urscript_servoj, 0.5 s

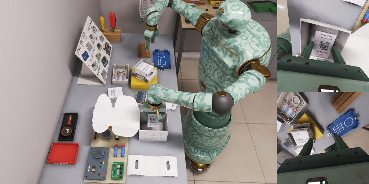R joints 115 71 -94 123 -120 118 -123, 401 -321 214, 1 0 -100, -71 -70 -1, 68. L joints 112 28 -115 82 -101 88 -87, 562 173 119, -1 0 -100, 94 -35 -1, 59. Torso joints 294. Base. Camera 866 814 1126, -21 -63 -75, -95 32 1
servoj([2.0039, 1.2460, -1.6413, 2.1465, -2.0972, 2.0631, -2.1409]) # right
rq_move(97) # right
servoj([1.9470, 0.4891, -2.0026, 1.4265, -1.7690, 1.5332, -1.5179]) # left
rq_move(117) # left
set_torso([0.294])
set_base([0.000, 0.000, 0.0000])

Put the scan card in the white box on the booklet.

servoj([1.7921, 0.4645, -2.0166, 1.3725, -1.8190, 1.3957, -1.4593]) # left
rq_move(124) # left
set_base([0.000, 0.000, -0.0001])
